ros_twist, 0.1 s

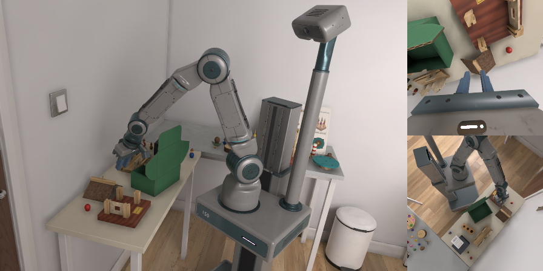R 310 -411 158, 6 -41 -91, 99 14 0, 24. Base. Camera 953 546 758, -71 -60 -37, -67 74 9

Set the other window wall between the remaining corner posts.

twist: {linear: {x: -0.196, y: -0.181, z: -0.037}, angular: {x: 0.30, y: -0.01, z: -1.18}}
gripper: {position: 0.024}
cmd_vel: {linear: {x: 0.000, y: 0.000}, angular: {z: 0.00}}
